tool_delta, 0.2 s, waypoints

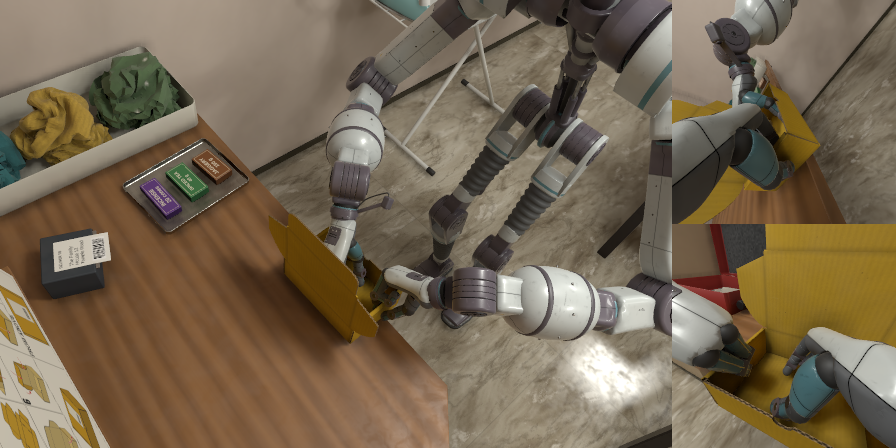R 137 1089 579, 35 87 -35, -64 -5 -77, 28, tips 22 24 154, 22 92 155, 9 54 93. L 206 1070 518, -36 90 -23, 64 7 -76, 0, tips 26 -46 151, 24 -71 153, 9 -56 78. Base. Camera 1895, 8 82 57, 100 -10 0

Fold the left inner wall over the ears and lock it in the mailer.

R493502495500492483499t500500500i500500500m500500499 L505501509492500499500t501495499i501507498m500500500 B500500500
